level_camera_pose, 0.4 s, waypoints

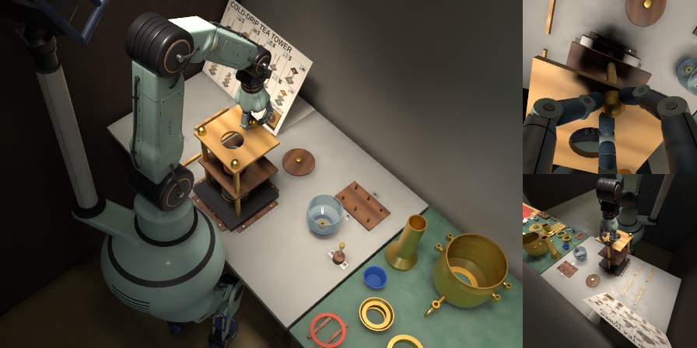R -17 1227 1005, 0 100 0, 54 0 -84, 18, tips 0 -15 145, 19 8 146, -14 4 144. Base. Camera 2256, 0 83 56, 100 -1 0
R496807501500600500554500416018t500500500i500500500m500500500 B500500500

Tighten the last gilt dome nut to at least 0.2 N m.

R497807501501600500572500431028t500494500i505503500m495502500
